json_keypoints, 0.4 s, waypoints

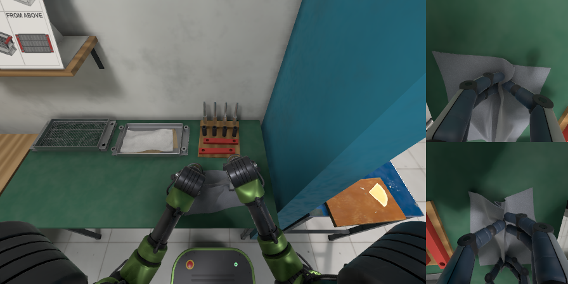R 413 -82 857, -1 0 -100, -100 2 1, 0, tips 0 5 142, 12 20 146, -12 22 146. L 399 70 816, -1 1 -100, 100 -1 -1, 0, tips 0 16 143, 12 4 144, -12 -2 142. Base. Head 0 55. Camera 103 0 1573, 57 0 -82, 0 -100 0
{"right": {"points": [413.7, -81.9, 977.5, 422.6, -82.0, 857.4, 402.6, -81.7, 857.6], "thumb": [0.0, 4.8, 141.8], "index": [11.5, 20.1, 145.8], "middle": [-11.5, 21.6, 145.5]}, "left": {"points": [400.6, 68.8, 936.3, 409.2, 69.8, 816.2, 389.2, 70.0, 816.4], "thumb": [0.0, 16.2, 142.6], "index": [11.5, 4.0, 143.7], "middle": [-11.5, -1.7, 142.1]}, "base": [0.0, 0.0, 0.000], "head": [-0.001, 0.959]}

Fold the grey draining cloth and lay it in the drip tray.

{"right": {"points": [416.4, -80.9, 986.3, 425.2, -81.0, 866.2, 405.2, -80.7, 866.4], "thumb": [0.0, 19.6, 132.4], "index": [11.5, 3.8, 140.3], "middle": [-11.5, 8.4, 141.0]}, "left": {"points": [401.1, 69.7, 950.9, 409.5, 69.6, 830.8, 389.5, 69.9, 831.1], "thumb": [0.0, 0.1, 135.5], "index": [11.5, 17.1, 137.6], "middle": [-11.5, 3.3, 139.8]}}
